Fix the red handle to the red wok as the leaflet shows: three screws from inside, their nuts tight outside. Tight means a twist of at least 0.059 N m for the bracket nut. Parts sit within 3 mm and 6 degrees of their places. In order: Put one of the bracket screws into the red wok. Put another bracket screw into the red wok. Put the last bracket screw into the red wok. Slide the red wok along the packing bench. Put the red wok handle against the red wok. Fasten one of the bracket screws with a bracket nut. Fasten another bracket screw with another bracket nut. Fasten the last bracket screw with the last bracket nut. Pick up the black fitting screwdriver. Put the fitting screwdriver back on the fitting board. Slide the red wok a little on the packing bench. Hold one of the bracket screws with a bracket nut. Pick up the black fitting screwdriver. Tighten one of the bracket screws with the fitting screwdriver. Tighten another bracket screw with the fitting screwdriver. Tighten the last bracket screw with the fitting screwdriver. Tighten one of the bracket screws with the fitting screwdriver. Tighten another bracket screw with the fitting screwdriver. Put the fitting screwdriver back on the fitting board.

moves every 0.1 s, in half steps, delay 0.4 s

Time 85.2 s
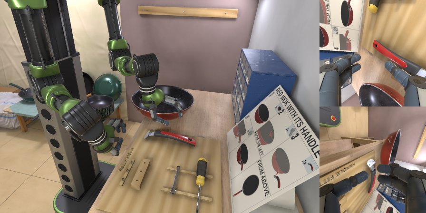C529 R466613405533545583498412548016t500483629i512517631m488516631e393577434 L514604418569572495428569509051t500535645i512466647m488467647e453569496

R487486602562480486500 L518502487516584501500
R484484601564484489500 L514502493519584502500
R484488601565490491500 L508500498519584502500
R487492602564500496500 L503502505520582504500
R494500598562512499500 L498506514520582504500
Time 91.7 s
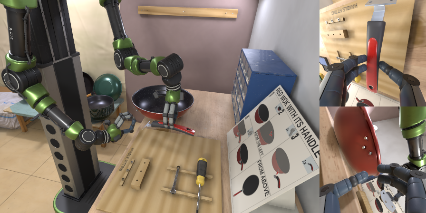C529 R472625451579459546474410464016t500483629i512517631m488516631e366571439 L511612420492590457541542581022t500520644i512480646m488482646e460568499

R499500503 L446448495491548495500
L450450497491548495500
L451452499490550494500
L450454502490550494500
L450456506492548493500
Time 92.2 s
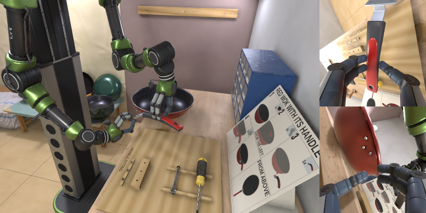C529 R472625451579459546474410464016t500483629i512517631m488516631e366571439 L500600416479588457565545561022t500520644i512480646m488482646e457569499

L452460510492548493500
L451462513494548492500
L451466515494548492500
L451468517494548492500
L450470520495548494500
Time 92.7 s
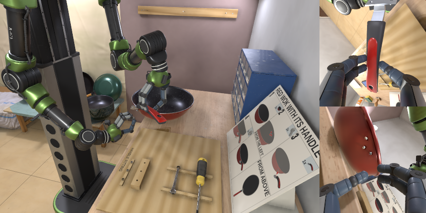C529 R472625451579459546474410464016t500483629i512517631m488516631e366571439 L490591416469586460583545533022t500520644i512480646m488482646e454570501

L450474524497548493500
L449476529497548493500
L449480531497550493500
L449484533497550495500
L448490536499550494500
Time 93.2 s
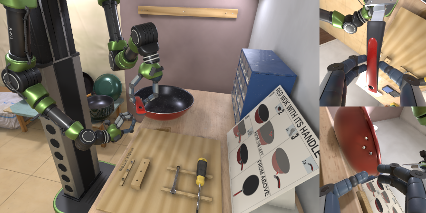C529 R472625451579459546474410464016t500483629i512517631m488516631e366571439 L480584419462587469591541501022t500520644i512480646m488482646e451572503

L448494539499548494500
L449500542499548494500
L448506545500548496500
L449510547500550496500
L448516549501550497500
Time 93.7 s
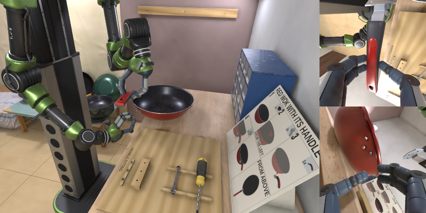C529 R472625451579459546474410464016t500483629i512517631m488516631e366571439 L470580425457588481588536469022t500520644i512480646m488482646e448573506

L448522549499550498500
L449532551500548500500
L447540552500548500500
L449548551499546503500
L452554548499544503500
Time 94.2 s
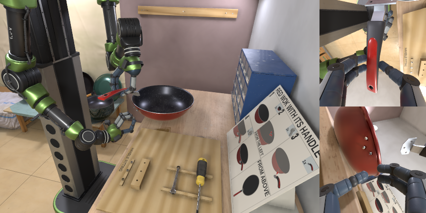C529 R472625451579459546474410464016t500483629i512517631m488516631e366571439 L460582434457590496573533441022t500520644i512480646m488482646e444575512

L459552540497536504500
L467546534497528504500
L479530521
L490514511499508503500
hold
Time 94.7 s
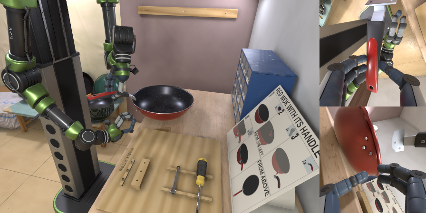C529 R472625451579459546474410464016t500483629i512517631m488516631e366571439 L450590444458590510550533420022t500520644i512480646m488482646e439577523

hold
hold
hold
hold
hold
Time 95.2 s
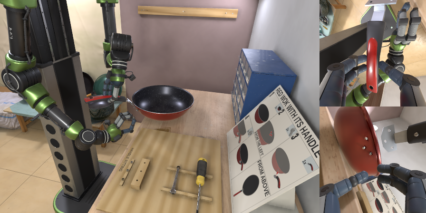C529 R472625451579459546474410464016t500483629i512517631m488516631e366571439 L445596449458589515539533414022t500520644i512480646m488482646e437577530

R500498500
hold
hold
R500500500
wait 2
L501514502
L501530502
L501542502502502499500
L502546504
L504544505501502497500
L507540505m500521490
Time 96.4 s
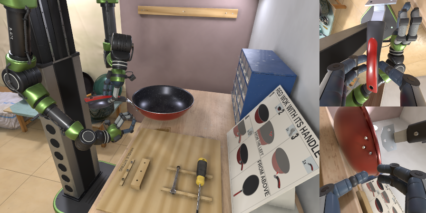C529 R472625451579459546474410464016t500483629i512517631m488516631e366571439 L445597449458589515539533414022t500520644i512480646m488482646e437577530

L513532509
L516522510
L513512509
hold
hold
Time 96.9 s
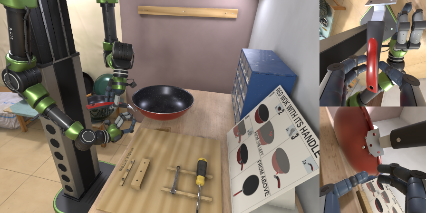C529 R472625451579459546474410464016t500483629i512517631m488516631e366571439 L446606449458589516538533414022t500520644i512480646m488482646e436577532

hold
hold
hold
L501498502
L504496503
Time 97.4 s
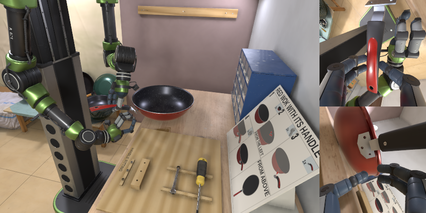C529 R472625451579459546474410464016t500483629i512517631m488516631e366571439 L449609450459590516538533414022t500520644i512480646m488482646e436577534

L506496504
L506494504
hold
L501496502499500498500
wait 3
L501498502
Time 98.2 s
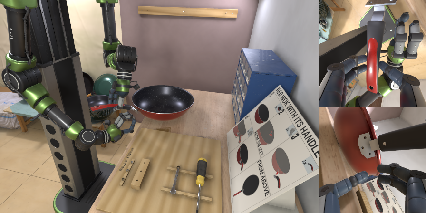C529 R472625451579459546474410464016t500483629i512517631m488516631e366571439 L450608451459590516538533414022t500520644i512480646m488482646e436577534

L504498503
L506496504
L507496505
L507496505
L505496506
L504496505
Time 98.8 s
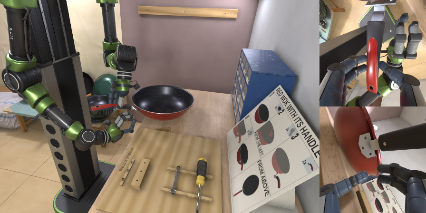C529 R472625451579459546474410464016t500483629i512517631m488516631e366571439 L450608451459590516538532414022t500520644i512480646m488482646e435577534

L504494505
L506494504
L506494504
L506496504
L504496505
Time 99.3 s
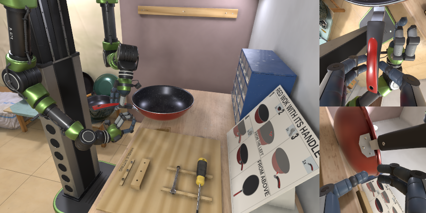C529 R472625451579459546474410464016t500483629i512517631m488516631e366571439 L451607452459590516538532414022t500520644i512480646m488482646e435577534

L504498505
hold
hold
hold
hold
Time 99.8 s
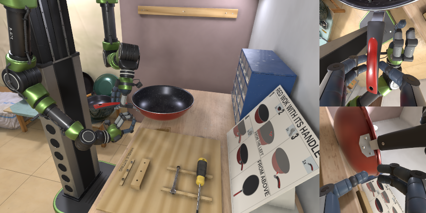C529 R472625451579459546474410464016t500483629i512517631m488516631e366571439 L453607452459590516538532413022t500520644i512481646m488482646e435577534

R499504489
R499510479
R499514470
R500516471498500501500
R497518493492492502500
R490522520485482501500
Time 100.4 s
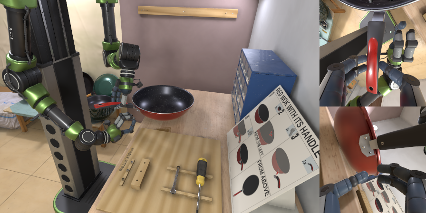C529 R472625450579459546474410464016t500483629i512517631m488516631e366571439 L453607452459590516538532413022t500520644i512481646m488482646e435577534

R481530547474468501500
R471538565464456499500
R465542570457446498500
R459542566451440495500
R457538554447438492500
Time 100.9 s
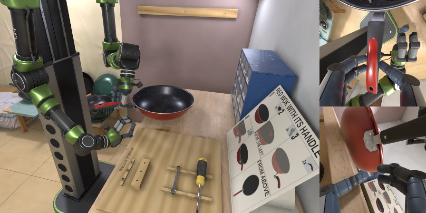C529 R472629447577461550476409467016t500483629i512517631m488516631e372572442 L453607452459590516538532413022t500520644i512481646m488482646e435577534

R456534539445438491500
R459526520443438488500
R461520503443440488500
R466512485442442486500
R472504469440444487500
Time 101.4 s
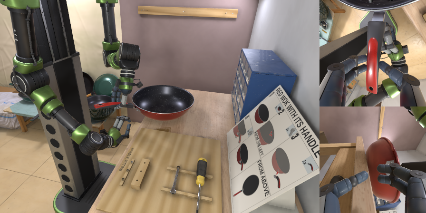C529 R464637461553479583482402487016t500483629i512517631m488516631e374573439 L453607452459590516538532413022t500520644i512481646m488482646e435577534

R476494450436446487500
R481482434434450487500
R486468416430456489500
R490454401428462488500
R494440387426468489500
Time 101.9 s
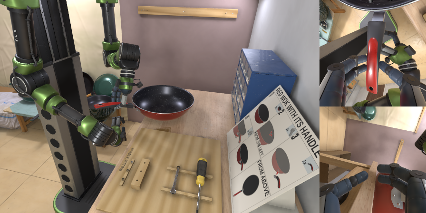C529 R455642460510518598471407520016t500483629i512517631m488516631e374574437 L453607452459590516538532413022t500520644i512481646m488482646e435577534

R500428376424476490500
R505422369425486492500
R511422366428494493500
R518428363431502491500
R526438361436508491500
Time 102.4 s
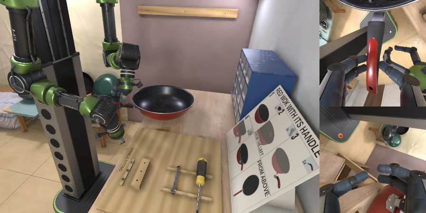C529 R452636441488563577454428552016t500483629i512517631m488516631e372573438 L453607452459590516538533413022t500520644i512481646m488482646e435577534

R534454359441512488500
R542470357446512488500
R550488356450512489500
R555502356454512491500
R556512362458510491500
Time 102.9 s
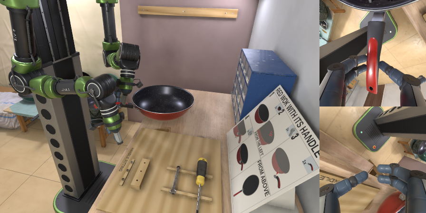C529 R455623415491591541449460576016t500483629i512517631m488516631e372573439 L453607452459590516538532413022t500520644i512481646m488482646e435577534

R552518373465508492500
R543520395472506493500
R532518420480504494500 L499498503
R519512451
R508506476492502497500
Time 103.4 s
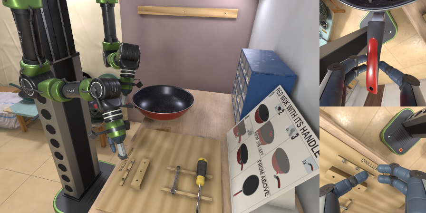C529 R466621382500600507455494589016t500483629i512517631m488516631e382575436 L453607452459590516538532413022t500520644i512481646m488482646e435577534

hold
hold
hold
hold
R500514500
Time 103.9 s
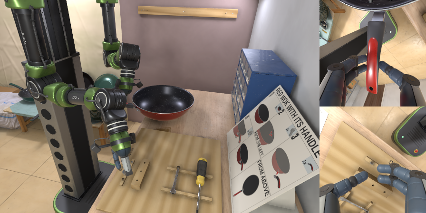C529 R471624369502600496457505590016t500483629i512517631m488516631e389577433 L453607452459590516538533413022t500520644i512481646m488482646e435577534

R498528501
R498538501
R498538501
R498534501 Lt500477490m500520492
R498528501
hold
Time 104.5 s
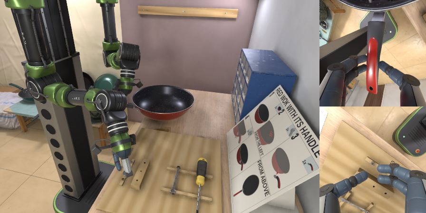C529 R471625369503600495457506590016t500483629i512517631m488516631e389577433 L453607452459590516538532413022t500520644i512481646m488482646e435577534

hold
R499502503
hold
hold
hold
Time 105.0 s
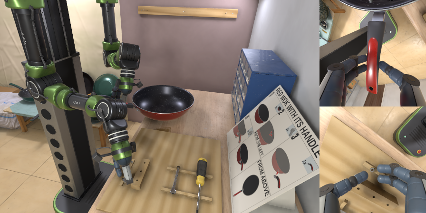C529 R471632368502600495457506590016t500483629i512517631m488516631e389577433 L453607452459590516538532413022t500520644i512481646m488482646e435577534

hold
R498500501
Rm500500499
hold
hold
hold
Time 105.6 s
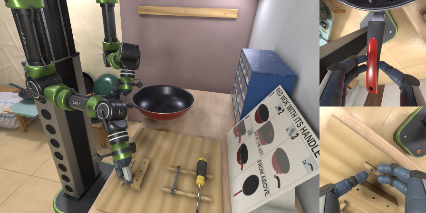C529 R471633368503600495457506590016t500483629i512517631m488516631e389577433 L453607452459590516538533413022t500520644i512481646m488482646e435577534

Rm500500501
hold
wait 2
R498498501t500504500i500495500m500496500
R498496501t500505500m500495500
Rt500505500i500495500
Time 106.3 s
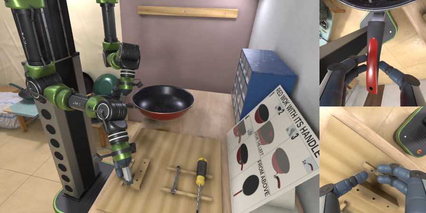C529 R471633368503600495457506590016t500483629i512517631m488516630e389577433 L453607452459590516538532413022t500520644i512481646m488482646e435577534

Rt500502499i500498499m500499499
Rt500503498i500497498m500497499
Rt500505500i500495500m500495500
Rt500504501m500496501
Rt500503501i500496501m500496501
Rt500500501i500499500m500499500
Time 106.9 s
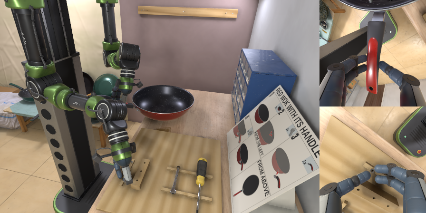C529 R471633368503600495457506590006t500488629i512511630m488511630e389577433 L453607452459590516538533413022t500520644i512481646m488482646e435577534

Rt500502499i500498499m500499499
Rt500503498i500498498m500498498
hold
Rt500503498i500497498
R499498503i500496498
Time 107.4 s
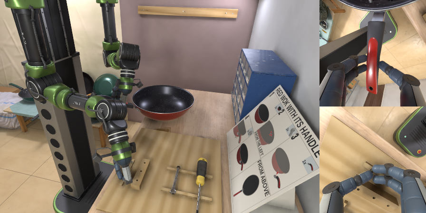C529 R471633368503600495457506590000t500491630i512508631m488506631e389577433 L453607452459590516538532413022t500520644i512481646m488482646e435577534

R499496503m500499500
R499492503
R499488503
R498484501
R498482501
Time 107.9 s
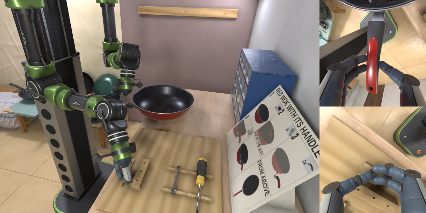C529 R471633368503600495457506590000t500492629i512508631m488505629e389577433 L453607452459590516538533413022t500520644i512481646m488482646e435577534

R498480501
hold
R499490503
hold
hold
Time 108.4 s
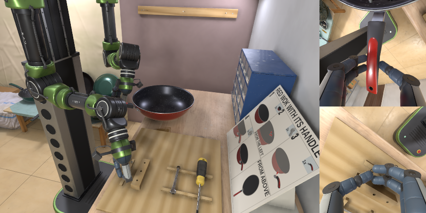C529 R471631368503600495457506590000t500492629i512508631m488504629e389577433 L453607452459590516538533413022t500520644i512481646m488482646e435577534

hold
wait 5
R497482504
R497466504
R497454504
R497452504
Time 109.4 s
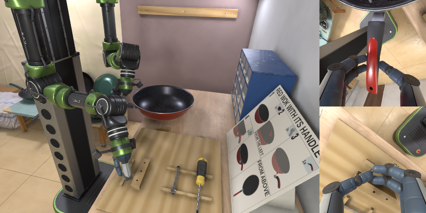C529 R471629368503600495457506590000t500492629i512508631m488504629e389577433 L453607452459590516538533413022t500520644i512481646m488482646e435577534

R494460516507502501500
R489470532513506500500
R479478559523510502500
R472480580530514503500
R466482601538514504500
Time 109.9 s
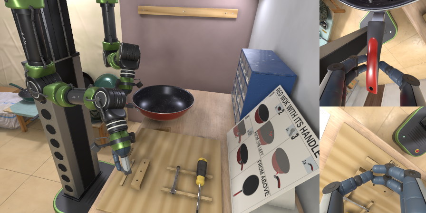C529 R471622369503600495457506590000t500492629i512508631m488504629e389577433 L453607452459590516538533413022t500520644i512481646m488482646e435577534

R463488611543516506500
R463496618546516509500
R465504621550514511500
R468514622553514512500
R470522621555514513500
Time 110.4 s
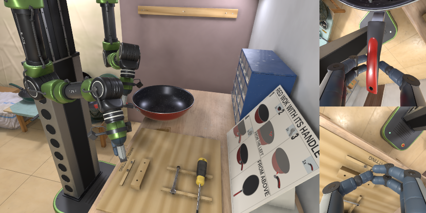C529 R467618380502599510464491593000t500492629i512508631m488504629e387576434 L453607452459590516538533413022t500520644i512481646m488482646e435577534

R471532620556516515500
R475538619557516517500
R480546614555518518500
R482550611556520520500
R484554605556524520500
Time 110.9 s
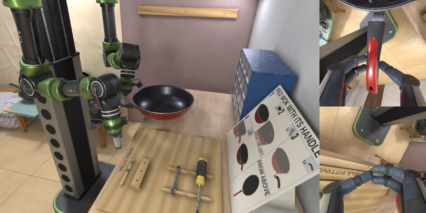C529 R460620407498589546476455586000t500492629i512508631m488504629e382575436 L453607452459590516538533413022t500520644i512481646m488482646e435577534

R484554601553526519500
R488552595552528520500
R491550591550532520500
R492546586550534520500
R493542579547536519500
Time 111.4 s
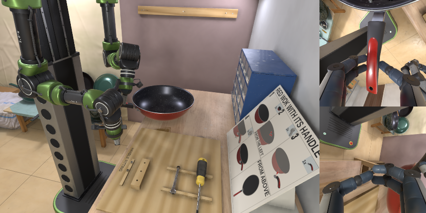C529 R456629431496564576495424564000t500492629i512508631m488504629e380575436 L453607452459590516538532413022t500520644i512481646m488482646e435577534

R496536571545538520500
R498532565542538522500
R502528559540540523500
R502524550538538524500
R502516532528528517500
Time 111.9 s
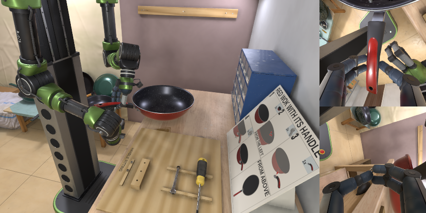C529 R455637447507538592515408536000t500492629i512508631m488504629e379575436 L453607452459590516538532413022t500520644i512481646m488482646e435577534

R502508517
hold
hold
hold
R502504513511514508500
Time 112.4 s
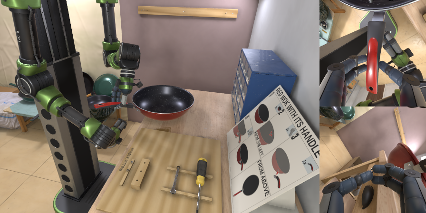C529 R456642459528513595535407502000t500492629i512508631m488504629e379575436 L453607452459590516538532413022t500520644i512481646m488482646e435577534

R504508522523526516500
R507510528531536523500
R508508525535538526500
R510506520538540528500
R511504513538540528500
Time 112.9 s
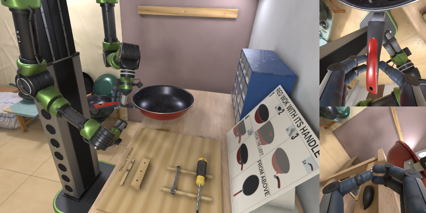C529 R457642460532510594538408496000t500492629i512508631m488504629e379575436 L453607452459590516538532413022t500520644i512481646m488482646e435577534

R512500507538540528500
R512496503538538528500
R513492498540536527500
R513488494542534527500
R513484489543534526500
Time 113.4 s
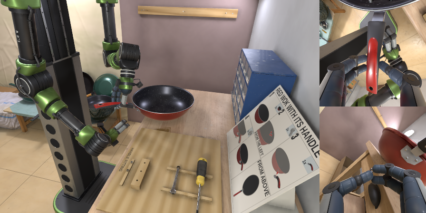C529 R459644464554496584548419466000t500492629i512508631m488504629e378575436 L453607452459590516538532413022t500520644i512481646m488482646e435577534

R513478485545532525500
R514472482549530523500
R514464478550526520500
R513458476550522516500
R512454474548520512500
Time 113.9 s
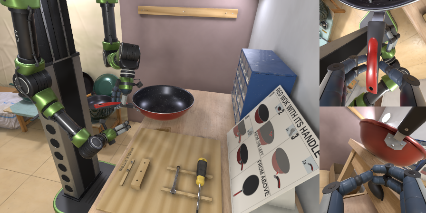C529 R463641462576487563548446431000t500492629i512508631m488504629e376574437 L453607452459590516538532413022t500520644i512481646m488482646e435577534

R509456478542514509500
R505462482533510504500
R504466494521506501500
R505470502
R506472508
